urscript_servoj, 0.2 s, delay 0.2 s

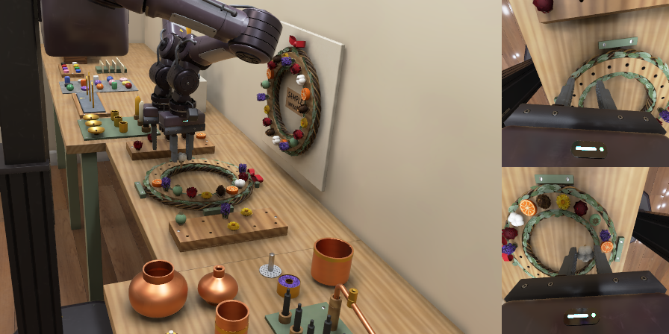R joints 72 20 -111 115 -72 -27 87, 274 -43 117, 0 0 -100, -99 -11 0, 30. L joints 79 30 -127 120 -55 -29 73, 262 117 87, 0 0 -100, 98 -19 0, 38. Torso joints 857. Base. Camera -73 -1307 664, 37 84 -40, 93 -37 7
servoj([1.2602, 0.3461, -1.9408, 2.0052, -1.2524, -0.4685, 1.5239]) # right
rq_move(186) # right
servoj([1.3751, 0.5259, -2.2208, 2.0971, -0.9638, -0.5072, 1.2803]) # left
rq_move(167) # left
set_torso([0.857])
set_base([0.000, 0.000, 0.0000])

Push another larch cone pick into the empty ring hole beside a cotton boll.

servoj([1.2429, 0.0577, -2.0328, 1.9282, -1.2289, -0.4756, 1.7227]) # right
rq_move(254) # right
servoj([1.3610, 0.9078, -2.1784, 2.0913, -0.9209, -0.4748, 0.8335]) # left
set_base([0.000, 0.000, 0.0002])
